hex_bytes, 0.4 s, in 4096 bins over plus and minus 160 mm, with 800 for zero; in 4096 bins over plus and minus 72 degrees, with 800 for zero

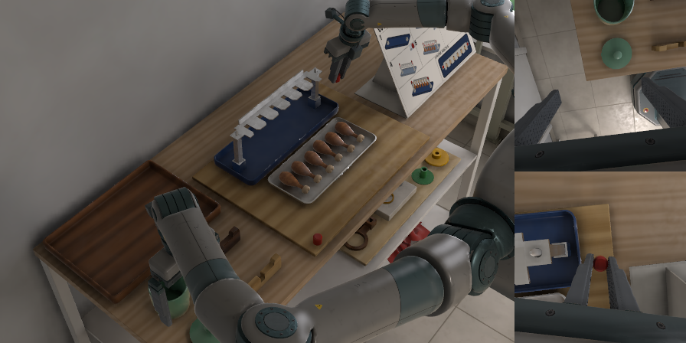R 198 1314 1655, -15 97 21, 82 0 58, 22. L -168 1172 789, 0 100 0, 66 0 75, 128. Base. Camera 1415, -2 72 69, 100 3 0

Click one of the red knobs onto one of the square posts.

9375D24C384B8006B9FFF800800800800800800000800800800
